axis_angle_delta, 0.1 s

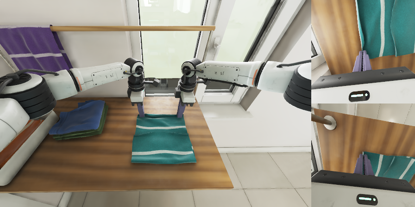R 572 -125 14, 0 4 -100, -100 -2 0, 5. L 575 72 14, -1 -4 -100, -100 -2 1, 3. Base. Head 0 42. Camera 153 0 469, 74 0 -67, 0 -100 0

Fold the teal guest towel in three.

right position: -0.2 -0.1 0.1; rotation: 0.04 1.00 0.04 0.4; gripper: 0.7
left position: -0.2 0.0 0.3; rotation: -1.00 0.00 0.00 0.5; gripper: 0.0
base: 0.0 0.0 0.0
head: -0.1 -0.1
